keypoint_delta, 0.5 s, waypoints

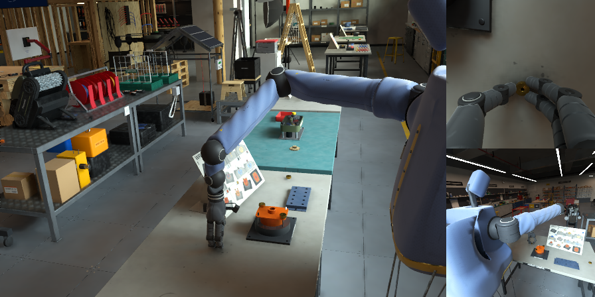R -59 849 1348, 0 100 1, -24 1 -97, 15, tips 0 -19 176, 15 19 178, -15 19 178. Base. Camera 871, -2 33 94, 100 5 0

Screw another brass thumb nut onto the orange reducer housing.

R501485500496501486503500515t500509497i500493497m500494497 B500500500
